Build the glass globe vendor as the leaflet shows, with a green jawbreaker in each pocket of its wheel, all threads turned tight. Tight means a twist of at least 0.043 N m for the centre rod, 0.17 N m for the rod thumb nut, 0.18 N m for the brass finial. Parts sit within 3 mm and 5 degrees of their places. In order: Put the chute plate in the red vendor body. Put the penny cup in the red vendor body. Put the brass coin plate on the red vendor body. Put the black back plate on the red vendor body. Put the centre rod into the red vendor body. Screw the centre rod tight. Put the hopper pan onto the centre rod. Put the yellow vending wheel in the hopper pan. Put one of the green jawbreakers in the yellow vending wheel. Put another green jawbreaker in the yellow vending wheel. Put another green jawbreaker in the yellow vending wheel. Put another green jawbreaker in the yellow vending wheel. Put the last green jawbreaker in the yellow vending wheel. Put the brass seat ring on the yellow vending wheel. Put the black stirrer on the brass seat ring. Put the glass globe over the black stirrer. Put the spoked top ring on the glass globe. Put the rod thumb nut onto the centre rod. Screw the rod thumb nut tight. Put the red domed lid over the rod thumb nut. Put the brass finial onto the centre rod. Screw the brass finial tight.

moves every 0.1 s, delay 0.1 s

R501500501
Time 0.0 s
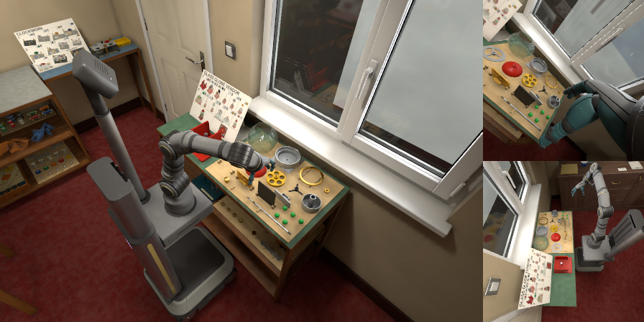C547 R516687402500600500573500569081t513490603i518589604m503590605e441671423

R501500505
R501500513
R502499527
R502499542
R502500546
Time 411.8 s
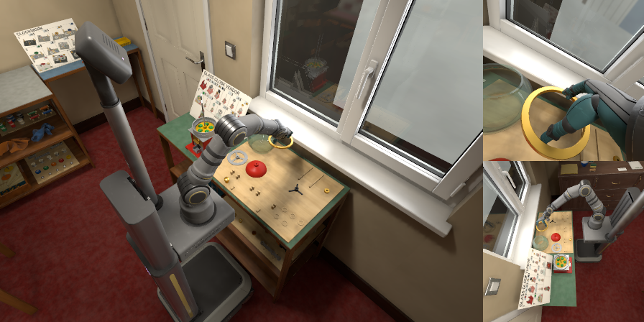C547 R544731504484595527581498558080t513493604i520587605m505585606e487650422

R441453544501497500500
R440454543501497499500
R439455541501497499500
R437455540501497499500
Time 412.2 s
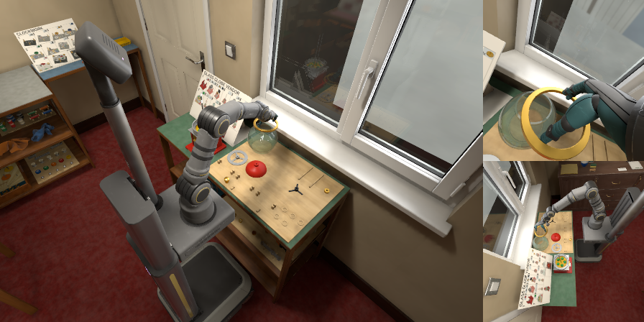C547 R525717518484595527579496561080t513493604i520587605m505585606e474645426

R436456538501497499500t506467481
R434456536501497499500
R433457533501497499500
R432456530501497499500
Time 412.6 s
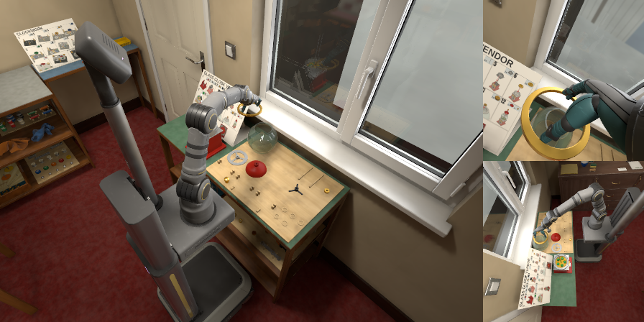C547 R505703530484595527577495563080t513493604i520587605m505585606e465644427

R431456527501497499500m499537484
R431456522501497499500
R430457515501497499500
R430458507
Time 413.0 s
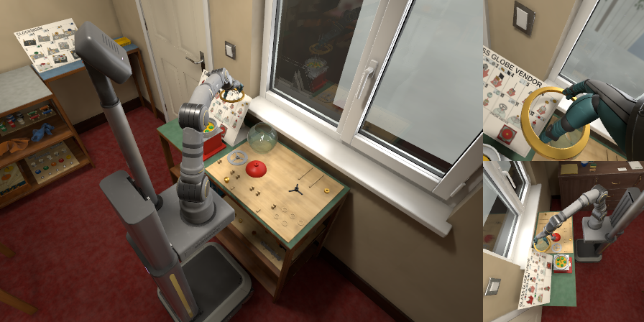C547 R482690538484595527575494566080t513493604i520588605m505585606e459644428

R430464497501498500500
R431473487501498500500t505467481
R437488481t504467481
R448507480
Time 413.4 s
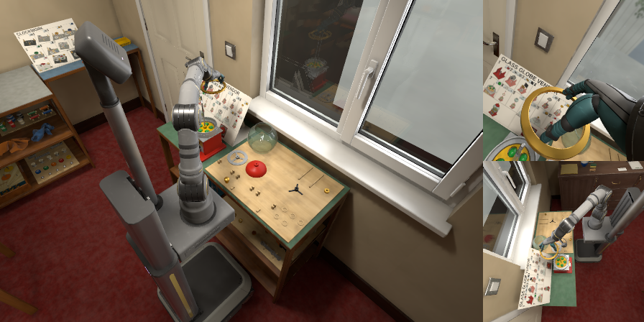C547 R460681536484595528574493567080t513493604i520588605m505585606e454642425

R464526484500499500500t503467481
R480542490
R492552495t503468481
R499557498
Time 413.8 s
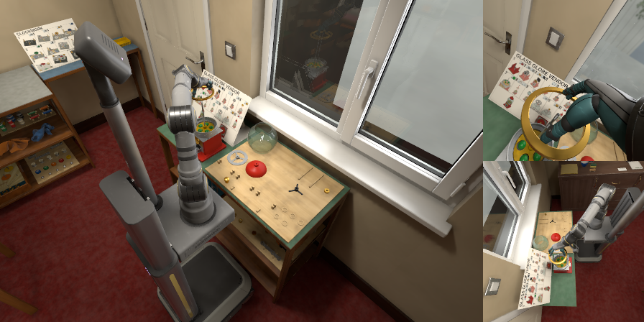C547 R451692532484595528573492567081t512493604i520588605m505585606e452641422

R501559498t503468481
R501561498
R501560498t503468481m498537484
R501560499
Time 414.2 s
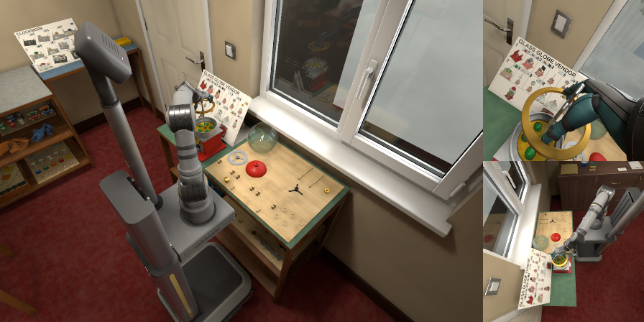C547 R451711532484595528573492568081t511494604i520588605m505585606e451643426

R501557499
R501552499
R501541498
R501528498t504468482m499537484
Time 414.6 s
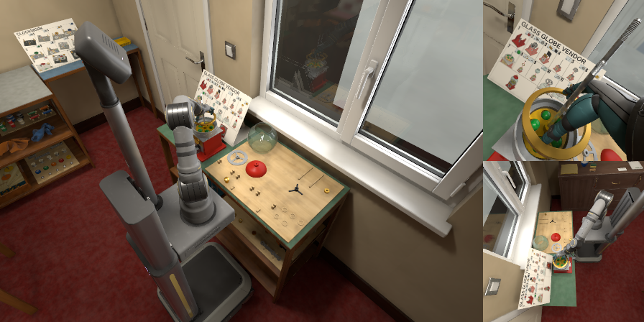C547 R451728532484595528573493568080t511494604i520588605m505586606e448646433

R501516499
Rm500536484
Rm500536483
hold
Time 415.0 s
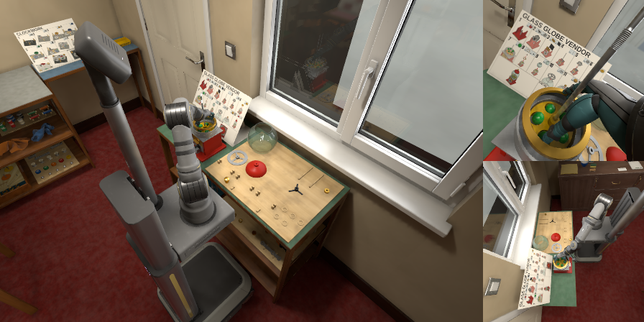C547 R451733532484595528573493568080t510494604i520588605m505586606e446647434

hold
hold
hold
Rt505469483
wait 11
Rt505470484
hold
hold
hold
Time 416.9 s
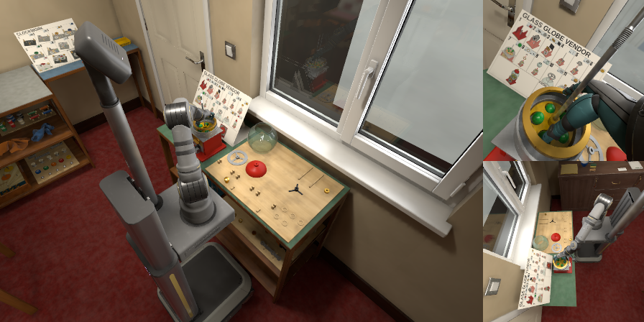C547 R451733532484595528573493568080t511495605i520588605m505587606e446647434

R501499499
R501500499
R501501498
R501503498
R500505498
R500506499t505468483m499535484
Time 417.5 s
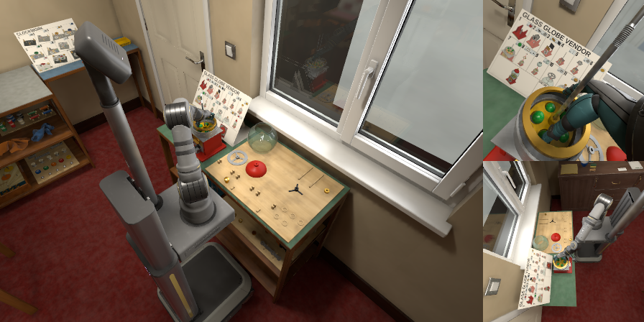C547 R451734532484595528573493568080t511495605i520588605m505587606e446648435

R500507499
R501506499
R501505499
Rt504468483
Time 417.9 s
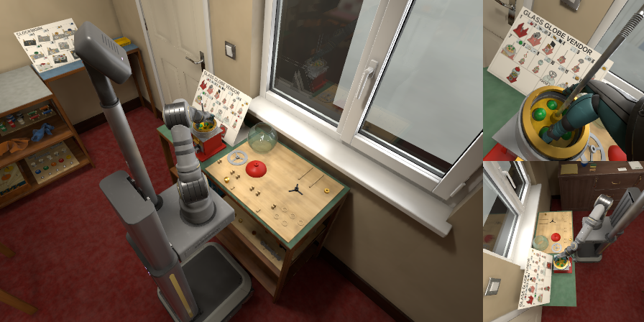C547 R450736532484595528573492568080t511495605i520588605m506587606e445648436

hold
Rm498535484
hold
hold
R501501499
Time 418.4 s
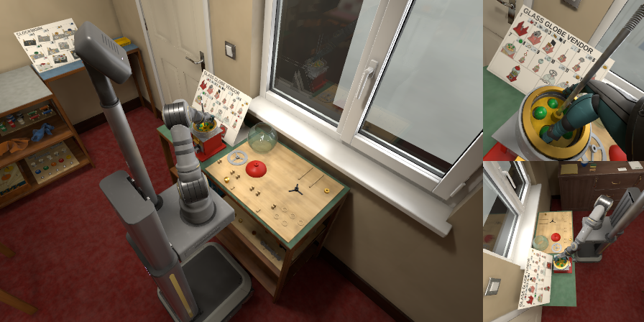C547 R450737532484595528573492568080t511495605i520588605m505587606e445649436

R501503499499500501500
R501505499
R500505499
Rt504468482
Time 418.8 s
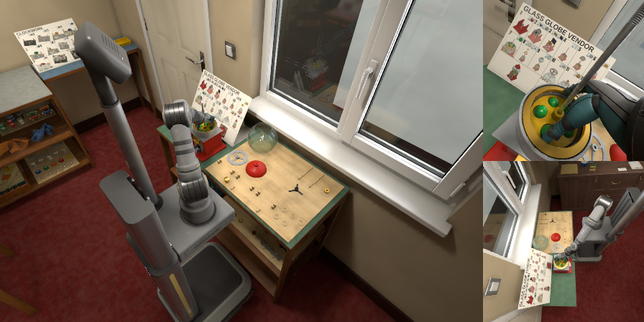C547 R450738532483595527573494568080t511495605i520588605m505587606e445649437

hold
R501500499m499535484
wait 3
Rt503468483
hold
hold
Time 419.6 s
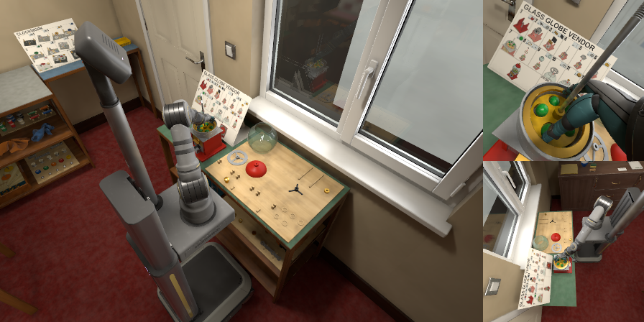C547 R450739531483595527573494568080t511495605i520588605m505587606e445649437

Rt501495497i500495500m500506498
Rt501500499m500499499
Rt501502499i500496500m500496499
Rt501497500i501500499m500495500
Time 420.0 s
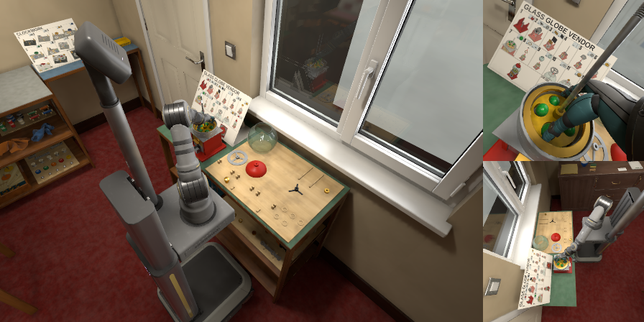C547 R450739531483595527573494568074t512496605i519580607m505586605e444649437

Ri501502498m500495500
hold
hold
Rt501500500i500503500m500498501
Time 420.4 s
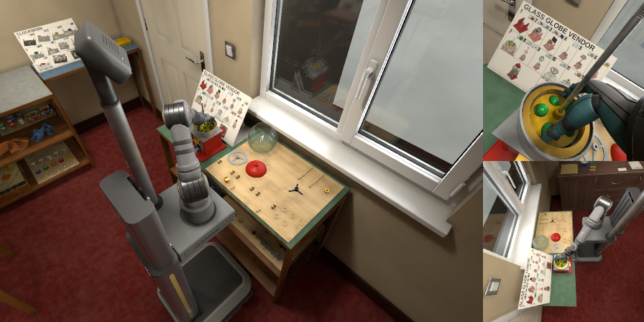C547 R450739531483595527573494568073t512496605i520581605m505581605e444649437

Rt500501500
hold
Ri500499500
hold
Ri500500499m500501499
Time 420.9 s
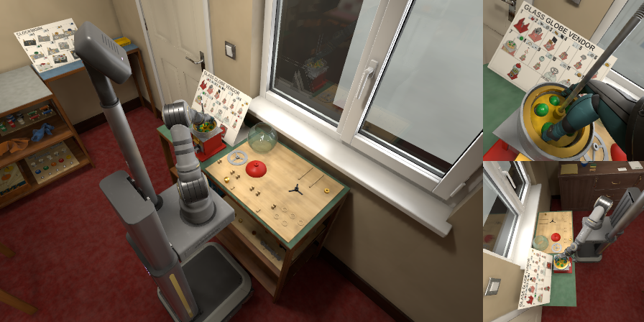C547 R450739531483595527573494568072t513497605i520583606m505580606e444649437

Rt500499500i500501500
hold
Rt500500499i500498500
Rt500499500i499500500m500500501
Ri500501500
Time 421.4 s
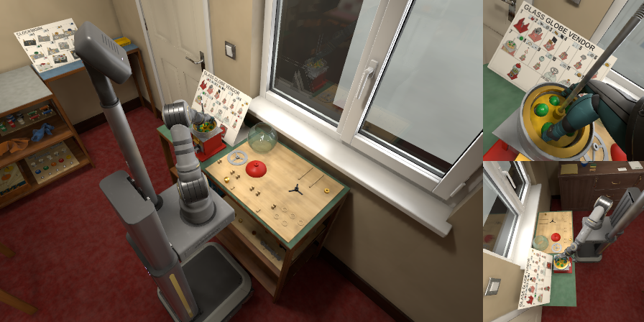C547 R450739531483595527573494568073t512496605i520583606m505581605e444649437

Rt501500500i500501500
Rt501500500m500499500
hold
hold
hold
Rt499500500
hold
hold
hold
hold
hold
hold
hold
hold
R502499499
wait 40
R501495499t500503500i500499500m500499500
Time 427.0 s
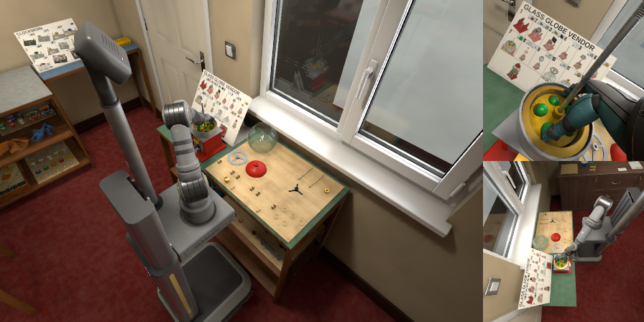C547 R450739531483595527573494568073t512496605i520583606m505580605e445649437

R502488499t500513502i500494501m500494500
R505479496500500501500t501524501i499488501m500488499
R509472492t501527499i499486501m500487499
R520471488t500490498i500505499m500506500
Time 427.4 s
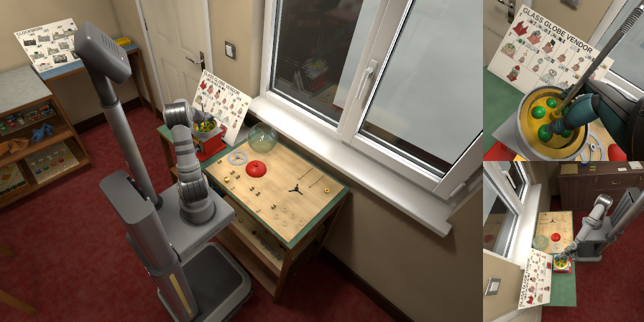C547 R451734530483595527573494568041t513517606i519572607m505569605e447647434

R532474485500499500500t500482498i501507498m500499500
R548480492499498500500t500487498i501501498m500495500
R561485499499496500500t500503499i500492499m500488500
R573490501499495499500t500509499i500489500m500495500
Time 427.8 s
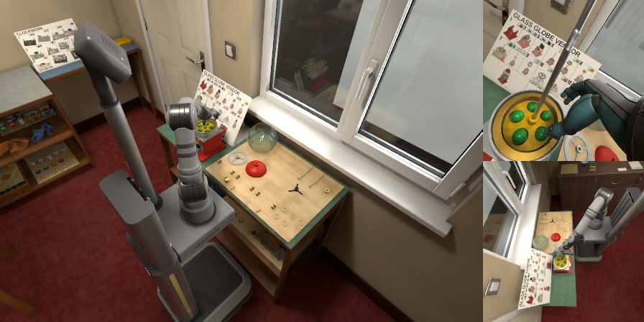C547 R464727527482595526572495569052t513505605i520574605m505566605e453644428

R580494497499493499500t500511500i500488500m500496500
R582498487499492499500t500504500i500498500m500497500
R581502478498491499500t499500500i500499500m500499500
R579506469498490498500t500504500i500497500m500499500e549502481
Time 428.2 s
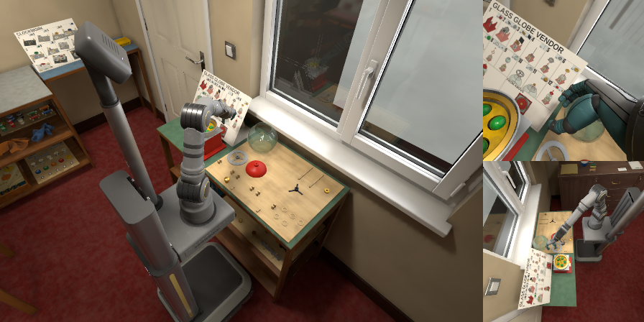C547 R491726524481596522565496576039t513512605i520566605m505562605e466644427

R577510461498490498500t501513498i500492499m500494498e552505476
R575513455499489498500t500501500i500499500m501500500e555508469
R572516451499489498500t500504500i500498500m500499500e558514463
R569519449499488499500t499497501i500501501m500503501
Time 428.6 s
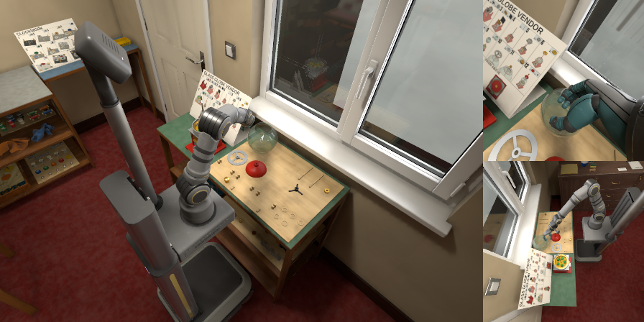C547 R511730512480596518557497582030t513518604i520562605m506560605e482646418

R567521447498488499500
R565524446498488499500
R563527445498488498500
R560531444498488498500
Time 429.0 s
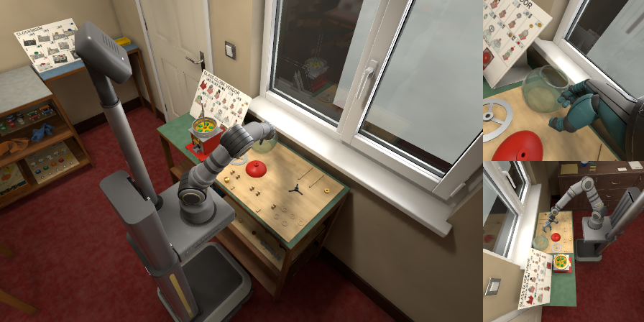C547 R532738495479597513546498589032t513517605i520562606m505561605e499655404

R557534443498488498500
R555536443498489499500
R553537442498491499500
R553537441498493499500
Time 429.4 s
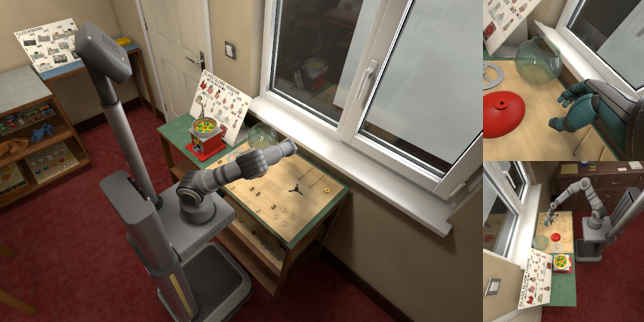C547 R549749477480598509534499594032t513517605i520562606m505561605e510668392

R552536441499495499500
R549535445499496500500
R544533451499497500500
R532528464
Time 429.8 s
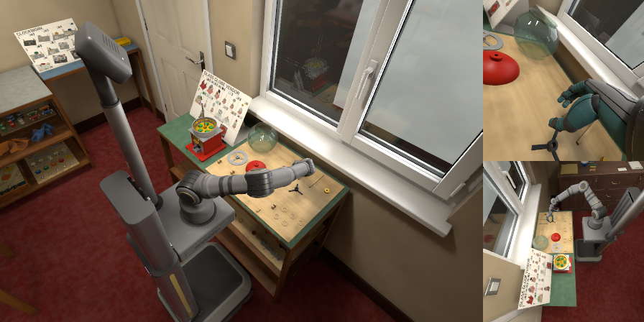C547 R567761457480598507529500596032t513517605i520562606m505561605e515681385

R520522476
R510513488
hold
hold
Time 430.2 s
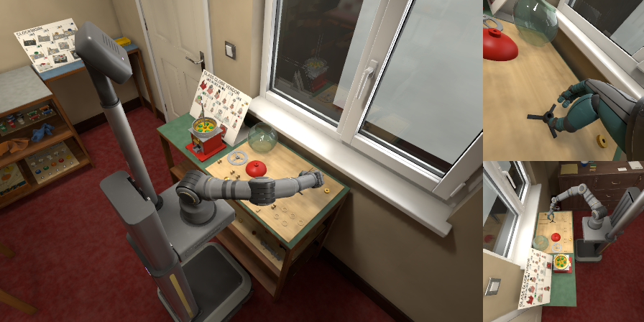C547 R570765453480598506529500596032t513517605i520562606m505561605e517687384

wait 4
R500500500
hold
R500500501
hold
R499500501
hold
hold
